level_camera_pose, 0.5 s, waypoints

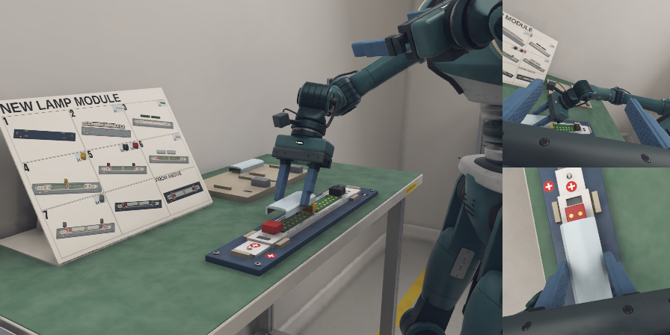R 81 278 934, -24 90 -37, -84 0 55, 46. L 205 -28 762, -50 7 87, 79 -38 48, 110. Base. Camera 1197, 0 23 97, 100 0 0
R520569483476590463416500555046 L551493441450507587579462548110 B500500500

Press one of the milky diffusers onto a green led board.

R521574483475589463416499555036
